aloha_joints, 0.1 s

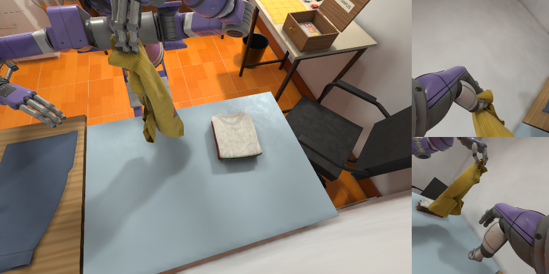R joints 77 89 -21 118 128 -42 -28, 482 -230 262, 36 44 -82, 53 63 57, 70, tips 15 5 124, 21 89 125, 4 89 125, -12 89 122. L joints 153 44 -63 104 76 -60 41, 531 44 501, 58 -40 -71, -59 40 -71, 4, tips 16 -33 125, 21 -52 126, 3 -52 126, -13 -47 122. Torso joints 290. Base. Camera 908 109 758, -46 15 -88, 25 97 4
[2.665, 0.764, -1.094, 1.821, 1.321, -1.054, 0.708, 0.04, 0.016, -0.033, 0.125, 0.021, -0.052, 0.126, 0.003, -0.052, 0.126, -0.013, -0.047, 0.122, 1.350, 1.548, -0.362, 2.065, 2.236, -0.738, -0.486, 0.73, 0.015, 0.005, 0.124, 0.021, 0.089, 0.125, 0.004, 0.089, 0.125, -0.012, 0.089, 0.122, 0.290, 0.000, 0.000, 0.000]

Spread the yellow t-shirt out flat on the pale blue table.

[2.665, 0.764, -1.094, 1.822, 1.320, -1.054, 0.709, 0.00, 0.016, -0.048, 0.121, 0.020, -0.042, 0.122, 0.004, -0.048, 0.124, -0.013, -0.047, 0.122, 1.349, 1.548, -0.362, 2.065, 2.236, -0.737, -0.486, 0.72, 0.015, 0.005, 0.124, 0.021, 0.089, 0.125, 0.004, 0.090, 0.125, -0.012, 0.090, 0.122, 0.290, 0.000, 0.000, 0.000]
